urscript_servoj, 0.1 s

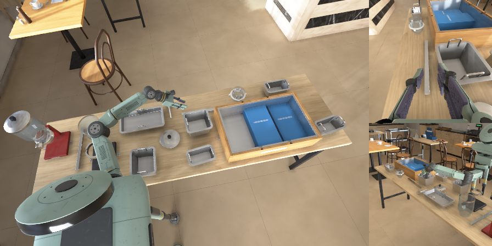R joints -21 99 84 87 55 53 37, 723 -410 160, -7 -76 -64, -99 11 -2, 33. Torso joints 559. Base. Camera -1 -359 1194, 49 -3 -87, -18 -98 -7
servoj([-0.3630, 1.7251, 1.4743, 1.5240, 0.9549, 0.9180, 0.6516])
rq_move(185)
set_torso([0.559])
set_base([0.000, 0.000, 0.0000])

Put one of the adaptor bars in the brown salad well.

servoj([-0.2764, 1.6825, 1.4890, 1.4155, 0.9566, 0.9261, 0.6996])
set_base([0.000, 0.000, 0.0001])
